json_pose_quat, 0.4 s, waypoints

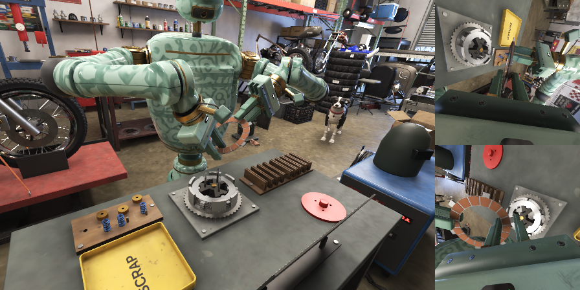R 517 -89 1059, -11 57 -81, 64 -58 -50, 27. L 467 -3 1115, 18 -79 -58, 11 -57 81, 21. Base. Camera 951 -299 1304, -81 39 -43, 40 91 6
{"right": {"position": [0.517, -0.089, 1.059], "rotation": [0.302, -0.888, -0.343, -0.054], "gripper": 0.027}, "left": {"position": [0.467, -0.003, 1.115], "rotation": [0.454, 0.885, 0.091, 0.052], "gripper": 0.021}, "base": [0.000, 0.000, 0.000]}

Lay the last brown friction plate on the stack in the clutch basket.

{"right": {"position": [0.516, -0.089, 1.060], "rotation": [0.302, -0.888, -0.343, -0.055], "gripper": 0.000}, "left": {"position": [0.465, 0.009, 1.124], "gripper": 0.020}}
